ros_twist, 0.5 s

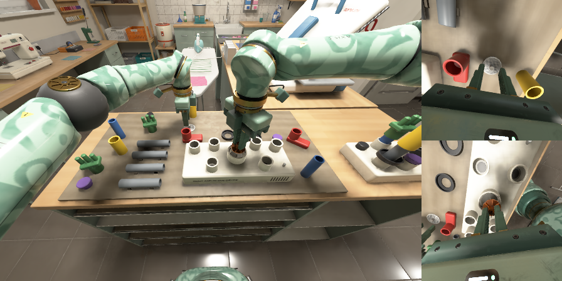R 435 -93 135, 0 0 -100, -87 -50 0, 13. L 640 84 61, 1 2 -100, 100 0 1, 32. Base. Camera 165 -2 428, 69 -2 -72, -3 -100 0

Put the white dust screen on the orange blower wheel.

right_twist: {linear: {x: 0.012, y: -0.002, z: -0.025}, angular: {x: -0.02, y: 0.00, z: 0.00}}
right_gripper: {position: 0.010}
left_twist: {linear: {x: 0.003, y: -0.011, z: -0.031}, angular: {x: -0.03, y: 0.01, z: 0.00}}
left_gripper: {position: 0.032}
cmd_vel: {linear: {x: 0.000, y: 0.000}, angular: {z: 0.000}}
